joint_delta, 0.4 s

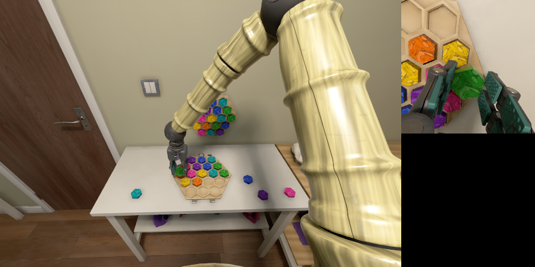R joints 135 8 29 115 -48 -35 79, 641 -31 79, 1 1 -100, 34 94 1, 43. Torso joints 597. Base. Head -13 36. Camera 135 -20 661, 79 -18 -59, -22 -97 0

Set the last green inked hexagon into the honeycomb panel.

R536566435582439532446492
